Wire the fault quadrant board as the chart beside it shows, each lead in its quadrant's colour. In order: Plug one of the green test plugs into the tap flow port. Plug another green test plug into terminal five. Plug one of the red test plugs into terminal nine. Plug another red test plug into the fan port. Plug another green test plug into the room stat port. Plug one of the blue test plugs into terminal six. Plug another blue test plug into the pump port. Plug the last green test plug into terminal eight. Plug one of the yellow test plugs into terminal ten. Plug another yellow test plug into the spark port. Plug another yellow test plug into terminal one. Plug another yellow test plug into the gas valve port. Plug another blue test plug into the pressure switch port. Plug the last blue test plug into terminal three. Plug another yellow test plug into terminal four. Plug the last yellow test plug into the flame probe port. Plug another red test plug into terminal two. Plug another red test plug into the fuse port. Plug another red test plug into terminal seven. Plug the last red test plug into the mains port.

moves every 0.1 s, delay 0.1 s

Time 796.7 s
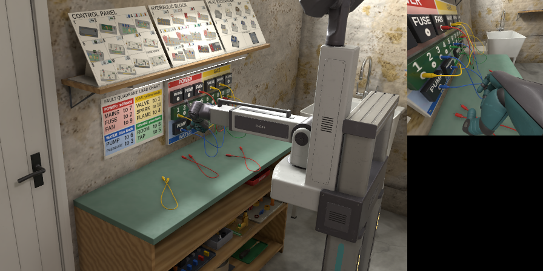C521 R485706787454577543577511563020t516521605i517576605m506536587r491532578l482532570e511663734

R474530461500508499500
R473531462500509499500
R473531462499509498500
R473531463498509497500
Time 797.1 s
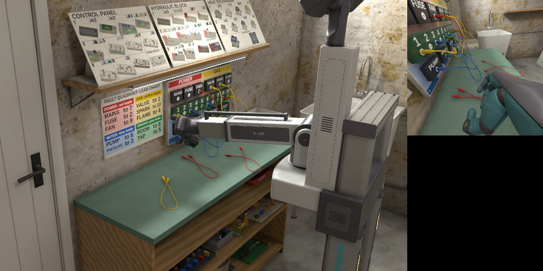C521 R475718770461577550585509552020t516521605i517576605m506536587r491532578l482532570e497674719

R473531463497509497500
R473531463496509497500
R473531463495509497500
R474530463495509496500
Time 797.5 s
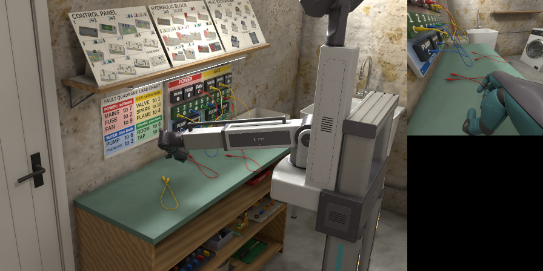C521 R464732754471580553591507540020t516521605i517576605m506536587r491532578l482532570e480685708

R474530463494509496500
R476527467494509496500
R481520475495507496500
R488513484496505497500
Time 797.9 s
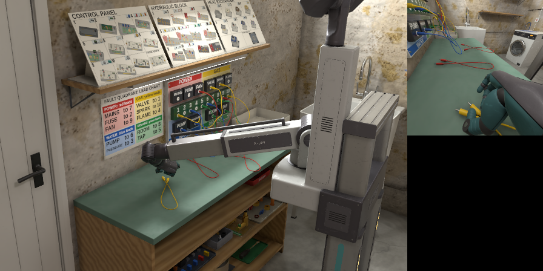C521 R454743739482584551596504527020t516521605i517576605m506536587r491532578l482532570e462695699

R495506493497502499500
hold
hold
hold
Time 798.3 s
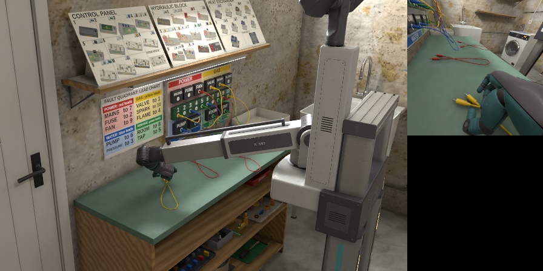C521 R452746735485586549597503525020t516521605i517576605m506536587r491532578l482532570e457697697

hold
R500500502
hold
R500500502
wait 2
R496505510499497500500t500501499i500499500
R493511519499494500500t501504499i501495500
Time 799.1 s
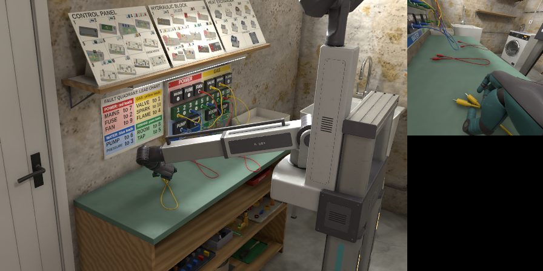C521 R452746736485586549597503525020t516521605i517576605m506536587r491532578l482532570e457697697

R492514520499494500500t501504499
R494513514500496500500t501504499i501495500
R497511509t500503500i500495500
R499509504t500503500i500495500
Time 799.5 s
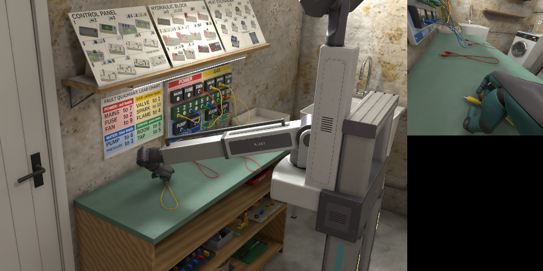C521 R449751743482587546595503532014t517525604i518571605m506536587r491532578l482532570e456702702

R499507502500499500500
R499506500500498500500t500503500
R498505498500497500500t500500499i500497499
R496506497500495501500t501506497i502491496m500499497r500499497l501500498
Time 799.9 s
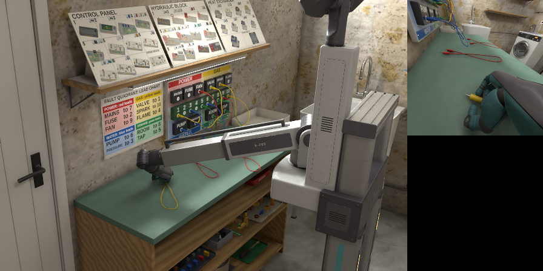C521 R448754743482587546594502533009t517528604i518566605m506536587r491531578l482532570e456704703

R495505497500494501500t502512494i503485492m500498496r500499496l502499496
R495504497500494501500t500501501i499503501m500501501r501500500l500501501
R496504498500496501500r500500502
Rt499494503i498511505m500502504l500501502
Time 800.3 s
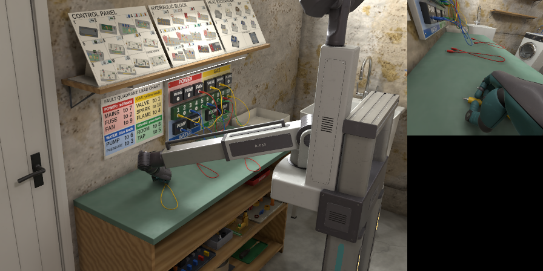C521 R447755742478587545591503540000t518535601i520557601m506535584r491531576l482531568e457705700

Ri499504501m500501503r500500501l500500501
R498504502500500501500m500501502
hold
Ri500499500
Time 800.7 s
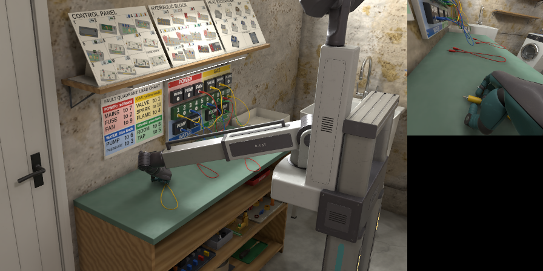C521 R447755741477587544591502542007t517529604i518567605m506537587r491532579l482532570e457705700

hold
R499506501t500503500i500497500m500500499
R499510500t500505500i501495499
R498512500i501495499
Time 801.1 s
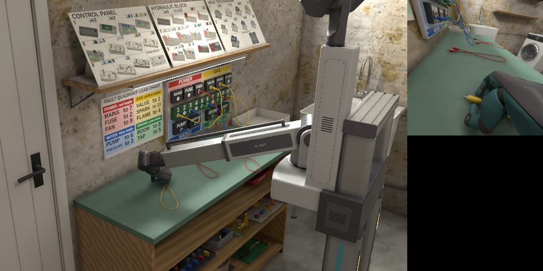C521 R447755741477587544591502542006t517530604i518565605m506537587r491532579l482532570e457705700

R498512500i501495499
Ri500495499
R498510501t500501500i500495499
Rt500502500i500495499
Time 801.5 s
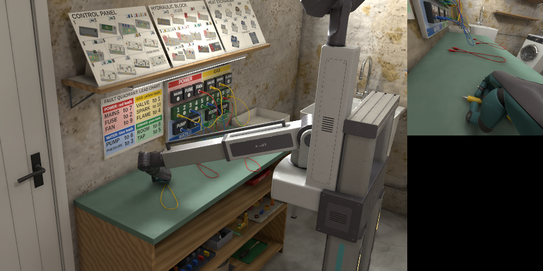C521 R447755741479588543591501542000t517534604i519559604m506536585r491531578l482532570e457705700

R498509501i500499500
Rt501507496i501493496m501499499r500499498l501500499
Rt502515491i503487490m501498496r500499496l502500497
Rt502520487i504482486l502499496
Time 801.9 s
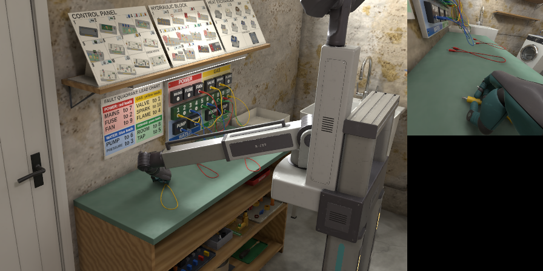C521 R447755741478588543591501542000t517535604i519557604m506536585r491531578l482532570e457705700

Rt502518489i504484488m501498496r500499496l502499496
R497504501t501515490i503487491m501498496r500499496l501499496
R497500501t501513492i502489493m501499496r500499496l501499496
R497494500t500511492i502491494m501499496r500499496l501499496
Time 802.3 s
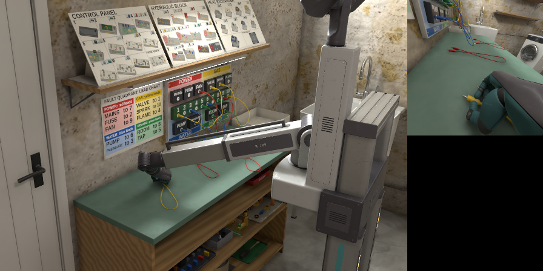C521 R447755741478587543591502542000t518535606i519556603m506535581r492530574l483531565e457705700

R497489499t500510493i502492495m500499496r500499496l501500496
R494485498t500507494i501493496m500499496r500499496
R493485497t500504497i500496498m500499496r500499496
R495491498t500503497i499497498m500499496r500500496l500501499
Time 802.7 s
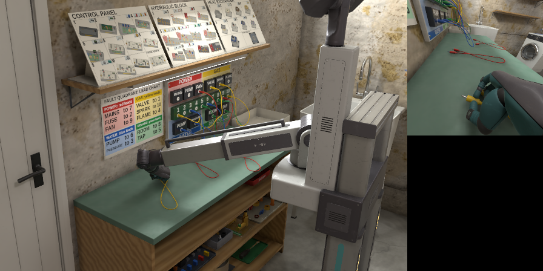C521 R445751740477587544591503542000t518536605i521556604m507534576r492529569l484530560e456701699

Rm500499499l500501501
R499500501m500500501r500501499l500501503
Rt499502498m500500503
R499501501500499500500r500500501l500500503
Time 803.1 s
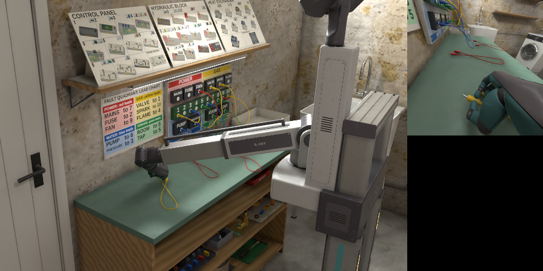C521 R443749740477587544591503542000t518536605i520557604m507533574r492529567l483531559e455699698

R493505499500495500500m500500502l500500503
R487509497500491500500
R488512497500491500500
R493512498500492500500
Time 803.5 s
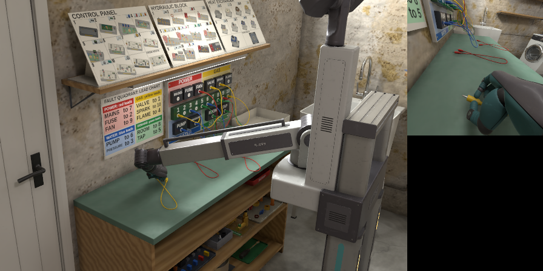C521 R440751739474587543588503548000t518536605i520557604m507533576r492529569l483531562e454701697

R497510499
R500507500
hold
hold
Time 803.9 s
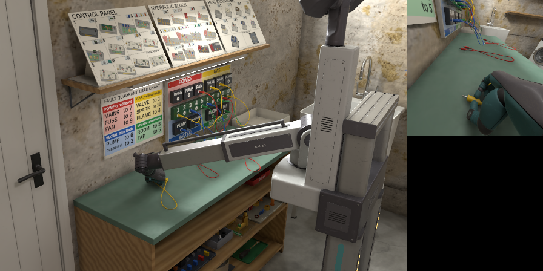C521 R438755738471587541584503554000t518536605i520557604m507533576r492529569l483531562e455705695

Rt500501498m500501501r500501500l501500502
hold
R500501502t500501499i500497498m500500501l501500501
Rt500501500i500499500m500499500r500499499l500500499
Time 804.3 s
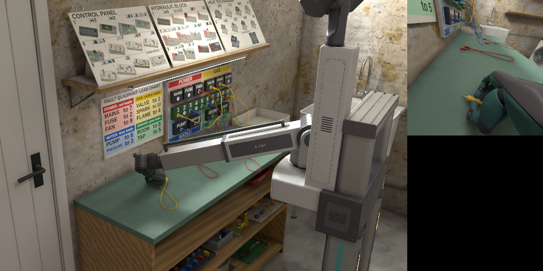C521 R438755738471587541584503554000t518536605i520557604m507534577r492530570l483531563e455705695

R500501501t500500501i500501500m500499499
Rt500499500
R500502501i500502501
Rt500498500
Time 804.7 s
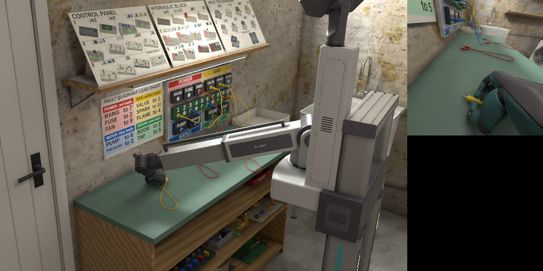C521 R438755738471587541584503554000t518535605i520557603m507533577r492529569l483531562e455705695

Rt500496501i500504501
Rt500493500i499509502m500501503r500501502l500500502
Rt500494500i498509501m500502507r499501503
Rt499498499i498505501m500503508r499500504l500500502
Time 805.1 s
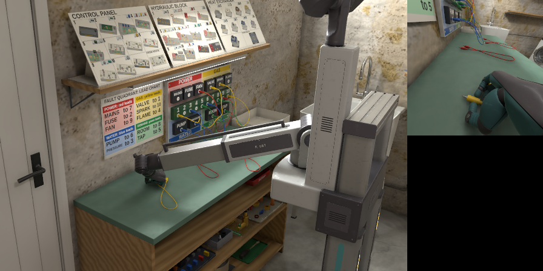C521 R438756738471587541584503554001t518531606i519562605m507533577r492529570l482531562e455705696

Ri499500500m499502506r499500505l500501502
Rr500501503l500501502
R500501501t500501499m500501502r500502504l500501506
R500504501m500501502l500501506
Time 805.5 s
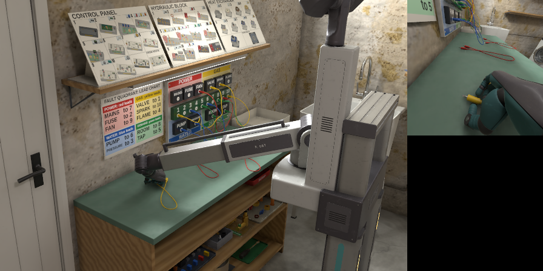C521 R438755738471587541584503554007t517529605i518566606m506535585r491530575l482531564e455705696

R500505502
hold
R499504501
Ri499501501
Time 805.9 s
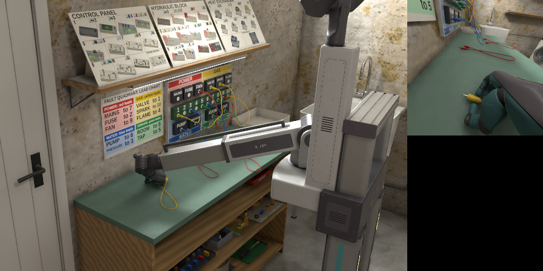C521 R438756738471586541584503554006t517530604i518565604m506536587r491531578l482532570e455706696

Ri499502501
Rt500502500i500498501
R499506501t500505500i500497501
hold
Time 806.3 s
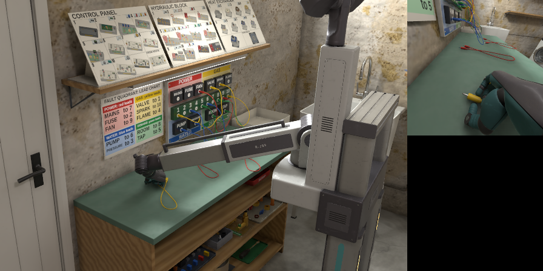C521 R438756738471587541584503554006t517530604i518565604m506536587r491531578l482532570e454706696

R499506501i500497501
R499506501i500497501
R499505501t499502501i500497501
R499504501i499502502
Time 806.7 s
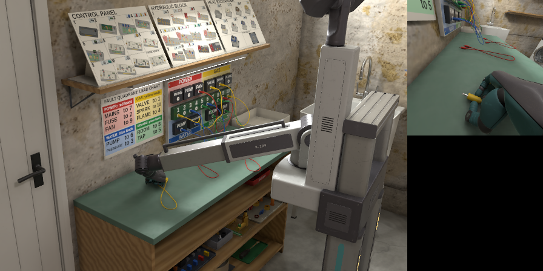C521 R438756738471586541584503554000t518534603i519561603m506536587r491531578l482532570e454706696

Rt500505498i501495498m500500499r500499498
R499504501t500512493i502488493m500498496r500499496l501499497
Rt502518489i504482488l501499496
Rm500498496r500499496l502499496
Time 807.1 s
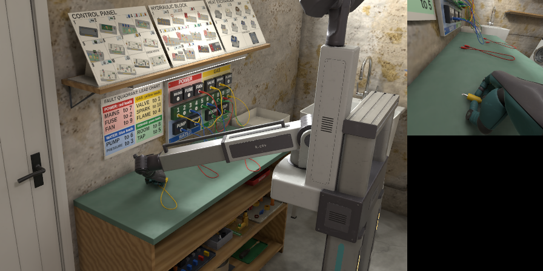C521 R438756738471587541584503554000t519536603i519559603m506536585r491531577l482532569e454706696

Rm500498496r500499496l502500496
Rt501518490m500498496r500499496l501500496
R500500502t500514492i502487492m500499496r500499496l501499496
R500495502t500511494i502489495m500499496r500499496l500499496
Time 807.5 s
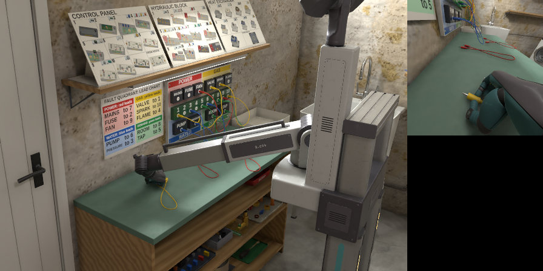C521 R438756738471587541584503554000t519537603i519558602m506533580r492530573l484531563e454706696

R501486503t500509494i501491495m500499496r500499496l500500496
R503475504500499500500t500506496i499494497m501499496r500499496
R511469511500498500500t500504498i499496498m501499496r500499496
R519466519500497501500m500500498r500500497
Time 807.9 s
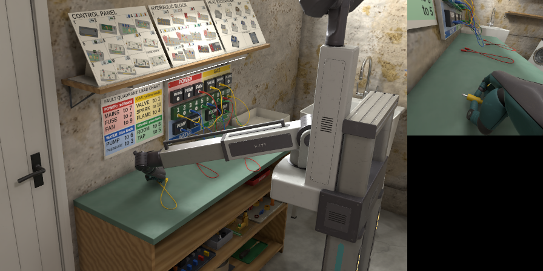C521 R439751739471587540584503555000t518536604i519558603m507532575r492529568l483531558e455701696

R526466527500496501500t500503498i501496498m500501499r500501498l501500502
R531468533500496501500m500501501r500501499l500500503
R533472536500496501500m500501502r500501500
R536475538500496501500r500501500l500500503
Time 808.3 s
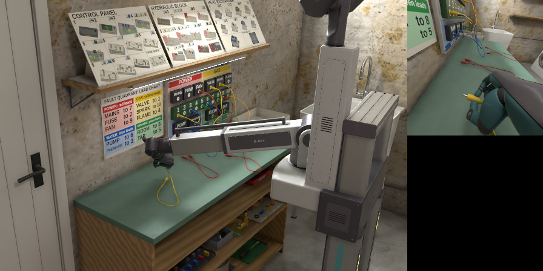C521 R449737749467586538581504559000t518536605i519559604m507532573r492529567l483531559e468688704

R536477537500496500500m500501502
R537478538500496500500r499500500l501500503
R538479539500496500500m500500502
R538481539500496500500
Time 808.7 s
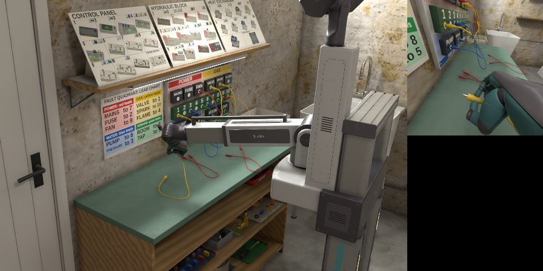C521 R464726764464586536577505564000t518536604i519559604m507533576r492530568l483531561e485679717

R538482539500497500500t500504498r500500499
R538482538500497500500m500500499r500500498l501501501
R539483538500497500500
R539483538500497500500l501500500
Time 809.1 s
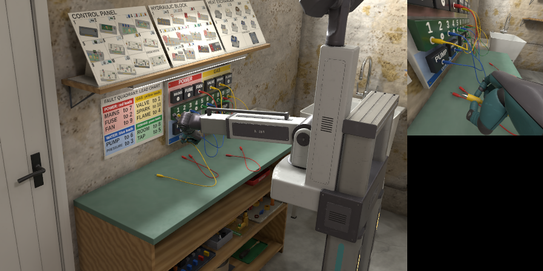C521 R480718780462587533573506568000t518536604i519559604m507533577r492529569l483531561e502672730

R539482538500497500500l501500501
R538483538500496500500
R538482539500496500500i500496498l501500501
R537483539499497500500
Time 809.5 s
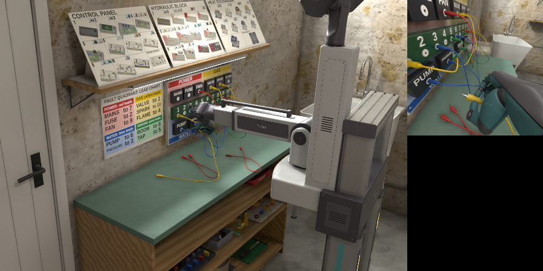C521 R497711796460587530569507572000t518536605i519559604m507533576r492529569l483531561e518665743

R536482540499497499500m500500501r500500499
R535482542499496499500
R531482543499496499500i501496498
R526482546499496499500l500501502
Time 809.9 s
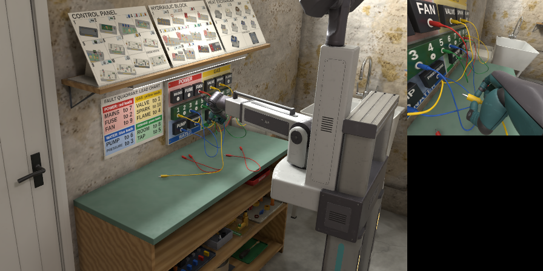C521 R512703813459588526565508576000t518536605i519559604m507533576r492529569l483531561e533658757

R511486545498496499500
R495490544498497499500
R479496540499498499500l501500501
R467500534t501505497i501495497m500500499r500500498l501500500
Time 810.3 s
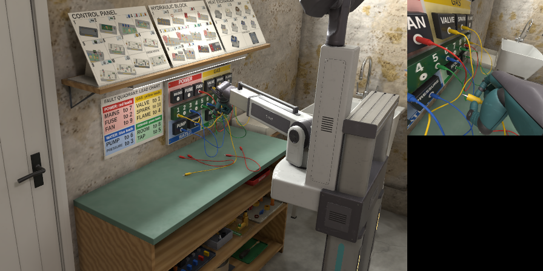C521 R518697832459589521560510579000t518536605i519559604m507533577r492530569l482531562e537652776

R463505529t501506497i501494497m500500498r500500497l501500499
R465509525m500500496r500500496l501500497
R472509520t500507497i501493497m500499496r500500496l501500497
R482507513m500500496r500500496
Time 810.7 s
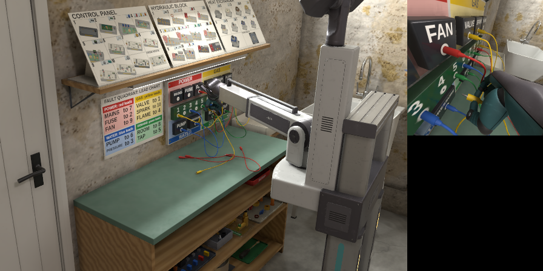C521 R504698845459589520560510580000t518536604i519558604m507533575r492530567l483531560e524653790

R491504506t500506497i501494497l501500498
R496502502t500504498i500496498l501500500
R499500500i500497498m500500502r499500500l501500502
Rm500500504r499500502l501500504
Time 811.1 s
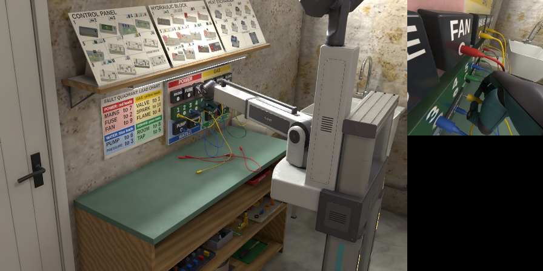C521 R499701849459589520560509579000t517536605i519558604m507533571r492529564l483531557e520655794

Rm499500505r499500503l501500504
Rm499500504l501500504
hold
R499500499
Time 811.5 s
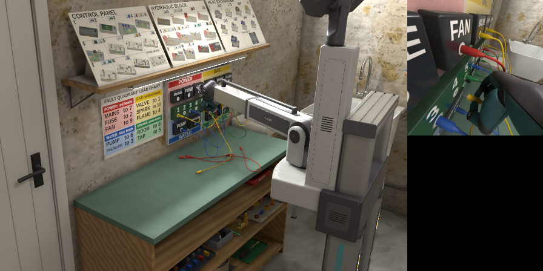C521 R499700849459589520560509580000t517536605i519559604m506533576r492529569l483531561e520655793

Rm500501501r500501500
hold
hold
R496500504
R493501506
